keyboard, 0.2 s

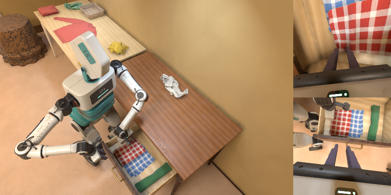R -241 1245 523, 29 93 22, 58 1 -81, 30. L -75 1465 753, 30 93 23, -72 38 -58, 30. Base. Camera 2118, 3 77 64, 100 -3 0

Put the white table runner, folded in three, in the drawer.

L> a8 r24 s5
